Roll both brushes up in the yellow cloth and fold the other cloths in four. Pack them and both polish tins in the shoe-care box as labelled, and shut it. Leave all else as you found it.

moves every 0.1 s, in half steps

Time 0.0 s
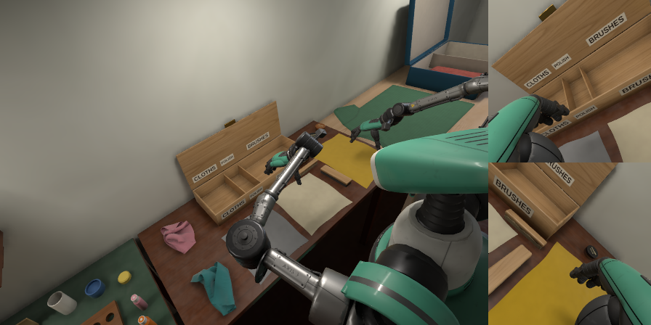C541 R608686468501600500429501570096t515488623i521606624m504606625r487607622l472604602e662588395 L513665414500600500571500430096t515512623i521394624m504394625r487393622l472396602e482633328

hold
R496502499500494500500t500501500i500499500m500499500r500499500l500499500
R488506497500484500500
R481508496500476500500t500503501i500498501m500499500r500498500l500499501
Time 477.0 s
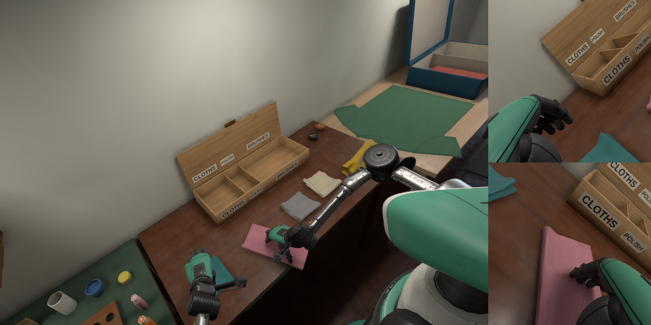C541 R500723372500600500437500578096t515488623i521605625m504605625r487606621l472602603e586643392 L441692346489593536529537412069t515495624i521411626m504411626r487410622l473408608e461641225

hold
hold
hold
hold
Rm499498501
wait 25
R502504500500500500500m500497501
hold
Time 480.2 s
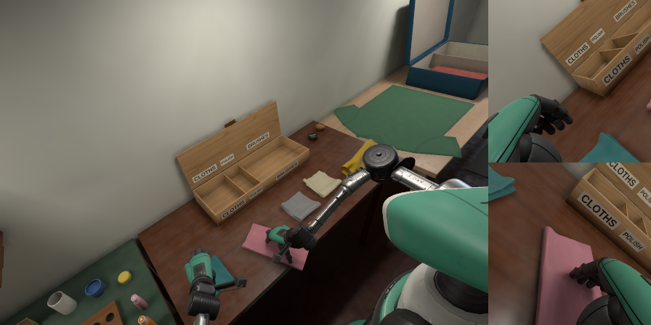C541 R500723372500600501437499578096t515488623i521605625m504605625r487606621l472602603e585643392 L441692346489593536529537412069t515495624i521411626m504411626r487410622l473408608e461641225

R502504500502500500500
Rm500498500
R502504498500502500500
R502504500500506500500t500501501
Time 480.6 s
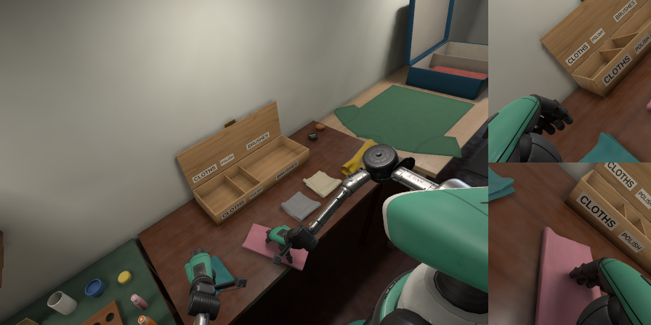C541 R500723372499600502438498578096t515488623i521605625m504604626r487606621l472602603e585644392 L441692346489593536529537412069t515495624i521411626m504411626r487410622l473408608e461641225

R504504501500510500500
R504504501500514500500m500501500
R506504501500516500500
R506504501500520500500t501501500m500502500
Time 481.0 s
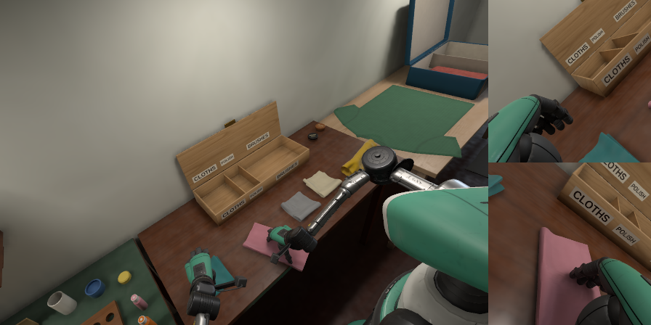C541 R501723372499600502445498584096t514488623i521605625m504604626r487606621l472602603e585645392 L441692346489593536529537412069t515495624i521411626m504411626r487410622l473408608e461641225

R506504501500522500500
R504504501500524500500
R503504503502524500500t503502500e482506490
R503504503502524498500
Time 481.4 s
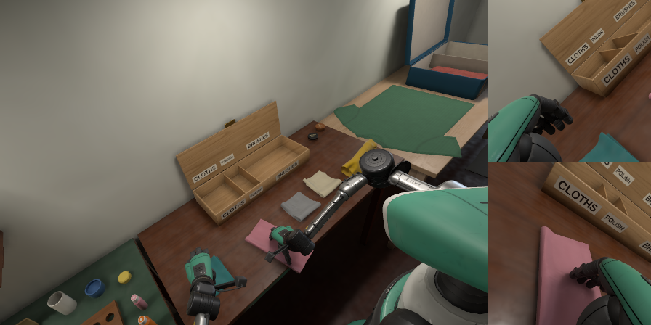C541 R501723373499600502459498591096t513488623i521605625m504606625r487606621l472602603e582646390 L441692346489593536529537412069t515495624i521411626m504411626r487410622l473408608e461641225

R505504503500524498500t503503500
R506504501500522500500t503504501
R503504503500518500500
R502504502500514500500
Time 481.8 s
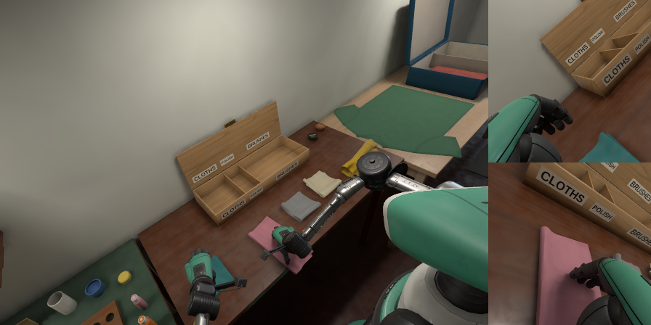C541 R502723373499600502473498596096t515490623i521605625m504606625r487606621l472602603e580648389 L441692346489593536529537412069t515495624i521411626m504411626r487410622l473408608e461641225

R502504500t503503501
R502504500500504498500
R502504500
Rm499499500
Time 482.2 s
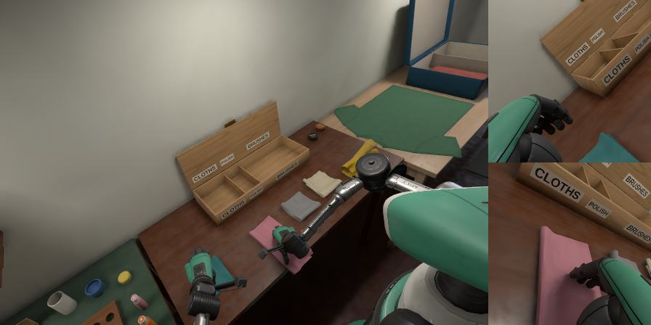C541 R502723373499600502476498597096t516491623i521605625m504606625r487606621l472602603e579648388 L441692346489593536529537412069t515495624i521411626m504411626r487410622l473408608e461641225

hold
hold
Rm500499500
hold
hold
hold
hold
hold
Rm500499500
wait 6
Rt501502501
hold
hold
hold
hold
Rm500500501
hold
hold
Rm500500499
hold
hold
Rt502502500
hold
Rm500500501
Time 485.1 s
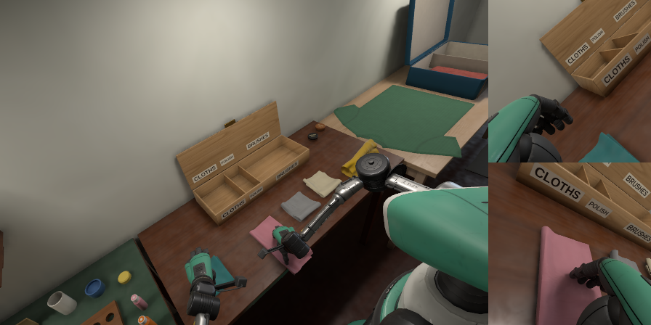C541 R502723373500600502476498597096t516491623i521605625m504605625r487606621l472602603e579648388 L441692346489593536529537412069t515495624i521411626m504411626r487410622l473408608e461641225

hold
R502496500
R502484498500500500500t501501500
R505474495498500500500
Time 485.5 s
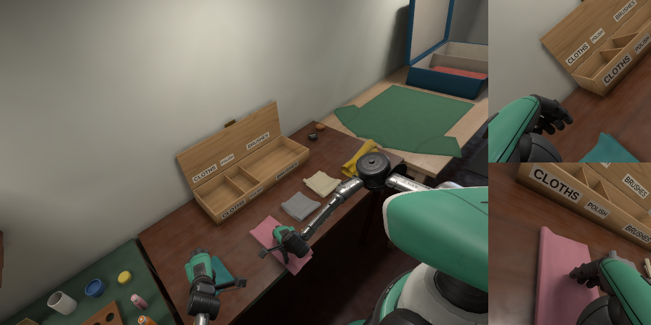C541 R503721373500600502477498597096t517493623i521605625m504605626r487606621l472602603e580648389 L441692346489593536530537412069t515495624i521411626m504411626r487410622l473408608e461641225

R508470492496500499500t499498501
R511478488498498500500t498496500e505484505
R514490485502494500500t498500501i500497501m500497500r500496500l500499501
R519498482506486501500t499499500i499500500m500499500r500499500l500501499
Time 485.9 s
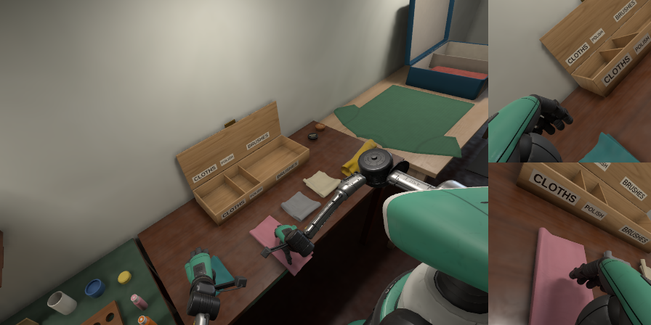C541 R505717371499600501475499597096t515490624i521604625m504605626r488605621l472602603e581645390 L441692346489593536529537412069t515495624i521411626m504411626r487410622l473408608e461641225

R525502479508480502500i500499500l500501500
R530502478510474502500i500501500
R532504477512472503500t500501500r500500501
R534504475513470505500r500499500
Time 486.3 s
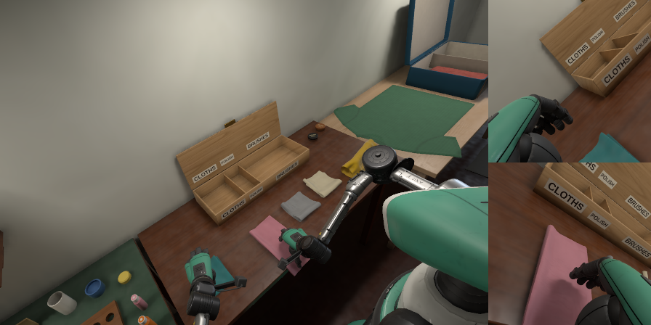C541 R511718366496600508457491590096t515490624i521604625m504604626r488605622l472603603e585644392 L441692346489593536529537412069t515495624i521411626m504411626r487410622l473408608e461641225

R533506473515468507500i500499500m500499499l500499501e522488511
R532506477514468509500r500499500e521488509
R530506478514470509500i500499501m500498500r500499500e519492508
R525508481514476511500e513498505
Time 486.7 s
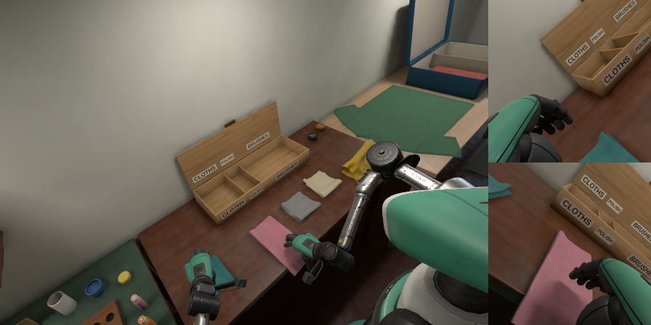C541 R516719362488598516441480578096t515491624i521603625m504603625r488604622l472602604e589642394 L441692346489593536529537412069t515495624i521411626m504411626r487410622l473408608e461641225

R518508486516480512500t500501501i500498501r500498500
R510510492517486514500m500499500r500499500
R506518493519490517500t500502501i500502500r500499500l500499500
R504526493522492519500t500502501r500499500
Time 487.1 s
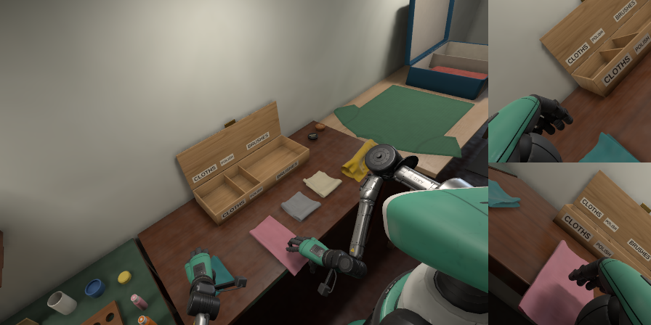C541 R518721360474593527436463567094t515492624i521601626m504602625r488602621l473600605e589644394 L441692346489593536530537412069t515495624i521411626m504411626r487410622l473408608e461641225

R502530492525494524500t500507501i500499500m500499500r500498500l500499501
R502532492525494526500t500501500i500499500m500498500e488562483
R502532492523496524500t500503501r500498500e500572482
R502528492518496519500t500497499i500506498m500499500r500499500e504564482
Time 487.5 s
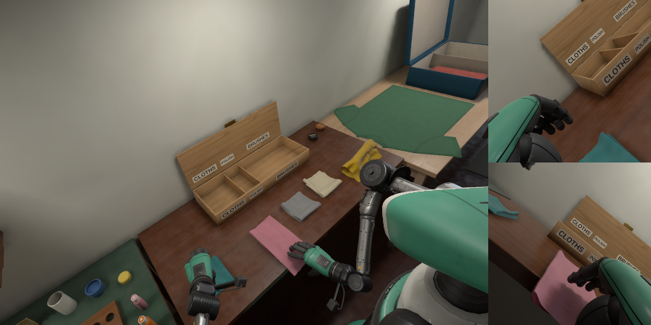C541 R518727360460583539441444557088t515495625i521597627m504600625r488600621l472599605e586656390 L441692346489593536530537412069t515495624i521411626m504411626r487410622l473408608e461641225

R501520494513498515500t500500499i500503498m500498500r500499500l500499500e503546486
R498512502508498510500t500500499r500499500e508528494
R494504507t500501500i500501499m500498500e513516499
R488498516r500499500e522510503
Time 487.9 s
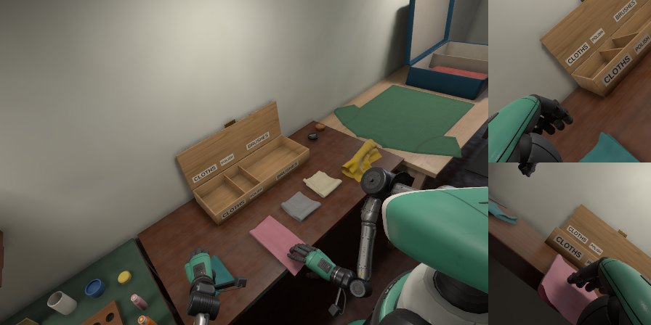C541 R517729360453577544444436553086t515496625i521595627m504598625r488599621l472598605e588663388 L441692346489593536529537412069t515495624i521411626m504411626r487410622l473408608e461641225

R485496521t500501500i500504498m500499500r500498500l500499501e528510504
R482496525t499500500i500506498e530512505
R482498525t500506501m500498500r500498500e528514502
R485496521t500502500l500501499e522510503
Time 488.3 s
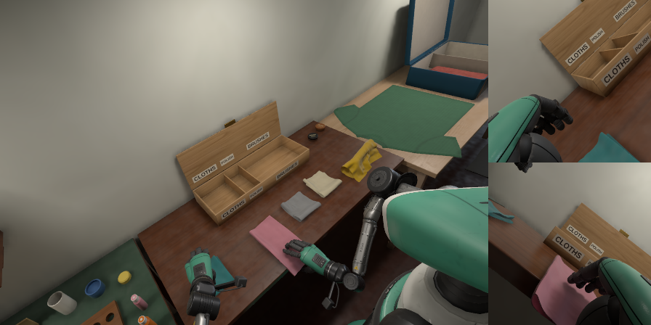C541 R514729364453577544444436553085t515497625i520596627m504597625r488597621l472598606e593665390 L441692346489593536529537412069t515495624i521411626m504411626r487410622l473408608e461641225

R489496514i501502498m500498500r500498500l500499501
R494496507i501499499m500499500l500498501
R497494503t500504500i500502499m500498500r500498500
R502494500t500501500i500501499m500497500r500496500l500499501
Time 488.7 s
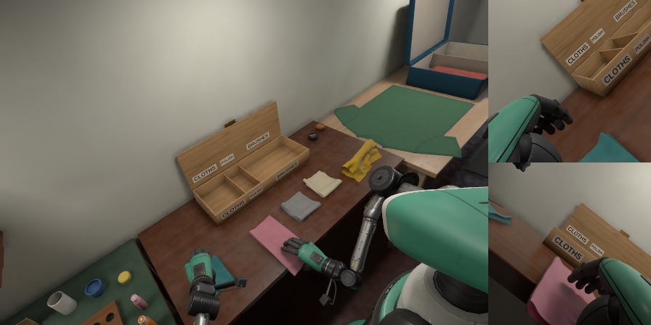C541 R512728366453577544444436553081t515500625i521598626m504595625r488595621l472596607e595665390 L441692346489593536529537412069t515495624i521411626m504411626r487410622l473408608e461641225

R502494498t500503499i500496499m500495500r500495500l500497501e509506498
R503494497t500503500i500489500m500495500r500494500l500496502e511508498
R505494497i500490500m500495500r500495500l500495502
R505494497t500505500i500495500m500495500r500495500l500495501
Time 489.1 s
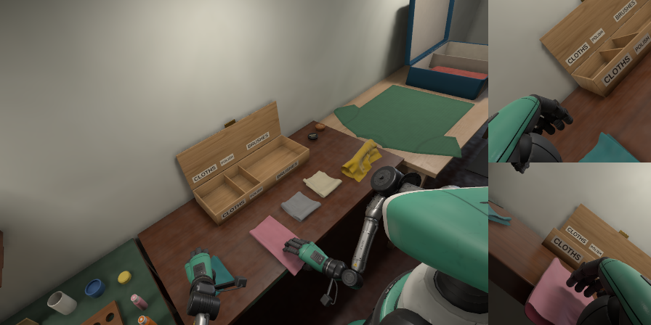C541 R513727366453577544444436553070t515503625i521588626m504589625r488588621l472590609e597666390 L441692346489593536530537412069t515495624i521411626m504411626r487410622l473408608e461641225

R502494498t500505500i500496500m500495500r500495500l500495501
R503496497t500503500i500495500m500495500r500495500l500496500
R503496497t500504500i500495500m500495500r500495500l500496500
R505496497t500504500i500495500m500495500r500495500l500496500
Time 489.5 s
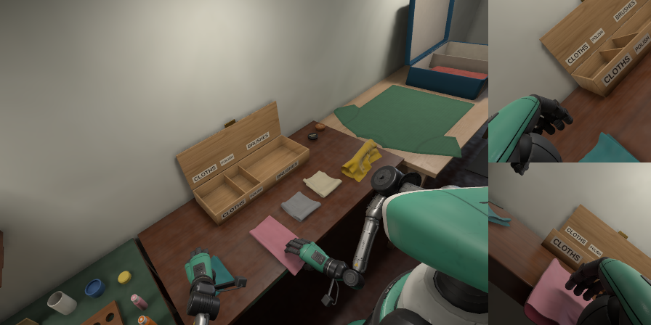C541 R514726365453577544444436553059t515508625i521582625m504583625r488582621l473584609e597666390 L441692346489593536529537412069t515495624i521411626m504411626r487410622l473408608e461641225

R505494497t500505500i500495500m500495500r500495500l500496500
R505494495t500504500i500495500m500495500r500495500l500496500
R503494495t500505500i500495500m500495500r500496500l500497500
R503496495i500495500m500495500r500496500l500496500
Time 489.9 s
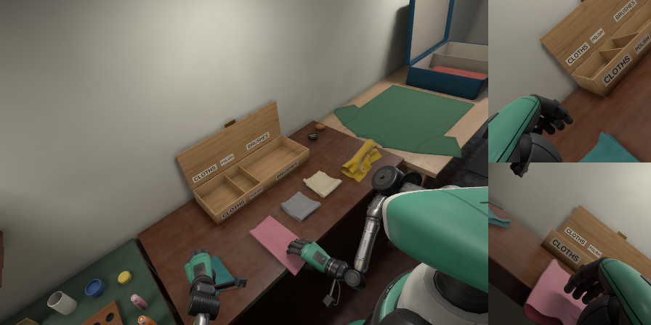C541 R514725364453577544444436553048t515514625i521577625m504576625r488576621l473579610e597665390 L441692346489593536529537412069t515495624i521411626m504411626r487410622l473408608e461641225

R505496497t500505500i500495500m500495500r500496500e507508497
R505496497t500505500i500495500m500495500r500495500l500496500e511508498
R505496497t500506500i500495500m500495500r500495500l500496500
R503494495t500505500i500495500m500495500r500496500
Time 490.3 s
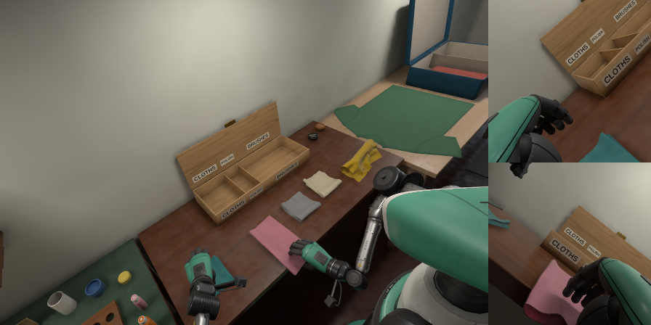C541 R515724364453577544444436553036t515520625i521570625m504570625r488571621l473574609e599666390 L441692346489593536529537412069t515495624i521411626m504411626r487410622l473408608e461641225

R503496495t500505500i500496500m500496500r500496500l500496500
R503496497t500505500i500496500m500496500r499496500l500496500
R504496499t500505500i500496500m500496500r499496500l500496500
R504494499t500506500i500495500m500496500r500496500l500495500
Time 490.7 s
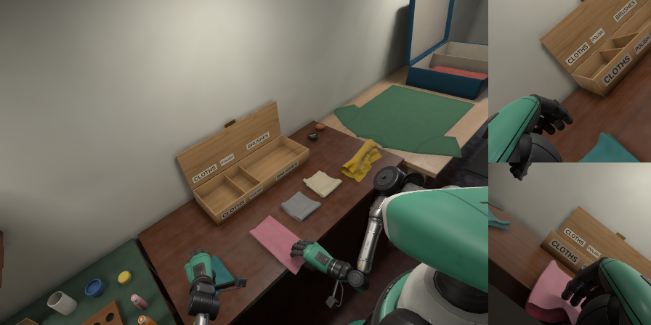C541 R516724363453577544444436553026t515524625i521566626m504566625r487566621l472570610e599666390 L441692346489593536530537412069t515495624i521411626m504411626r487410622l473408608e461641225

R505494497t500506500i500496500m500496500r500496500l500495500
R503494497t500506500i500495500m500495500r500495500l500494500
R503496495t500505500i500496500m500495500r500495500l500494500
R503496497t499505500i500495500m500495500r500495500l500494500
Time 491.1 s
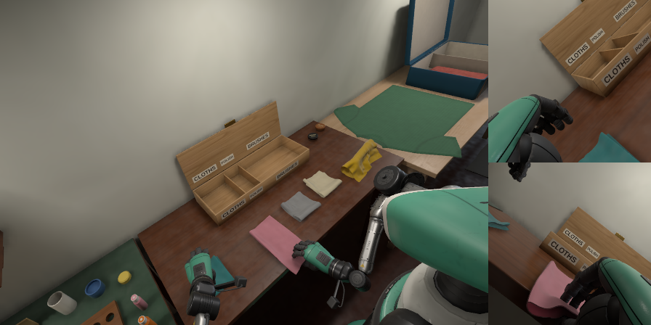C541 R517723362453577544444436553013t516532625i521560626m504559625r487560621l472562610e600666391 L441692346489593536529537412069t515495624i521411626m504411626r487410622l473408608e461641225

R503496497t499505500i500496500m500496500r500496500l500495500e507508497
R503496497t500506500i500494500m500495500r500495500l500494500e509508498
R503496497t500506500i500494500m500495500r500495500l500494500
Rt500506500i500494500m500495500r500495500l500494500
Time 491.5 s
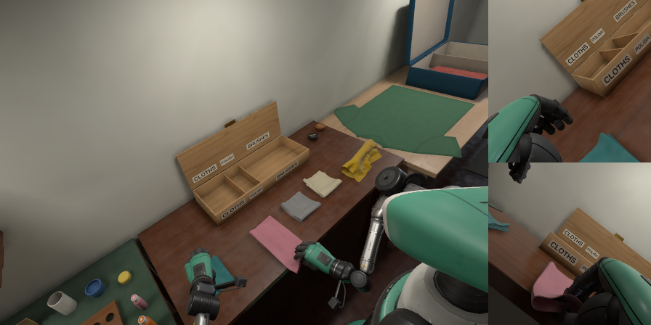C541 R517722362453577544444436553001t515538625i521554626m504554626r487554622l472555610e601667390 L441692346489593536529537412069t515495624i521411626m504411626r487410622l473408608e461641225

Rt500506500i500493499m500495500r500495500l500494500
Rt500508499i500493498m500494499r500495500l501494500
Ri500495499m500496499r500495500
R502498498t501514495i499491497m500496497
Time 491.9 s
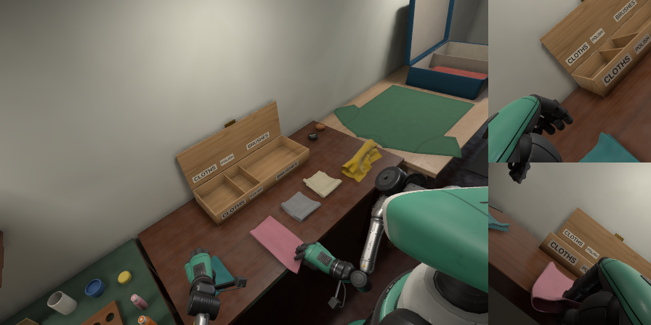C541 R517722362453577544444436553000t515538626i522552626m504552627r487548622l473549610e601667390 L441692346489593536530537412069t515495624i521411626m504411626r487410622l473408608e461641225

Rt502522491i498486494m501493496
Rt502527488i498484493m501492495
hold
Rm500492496
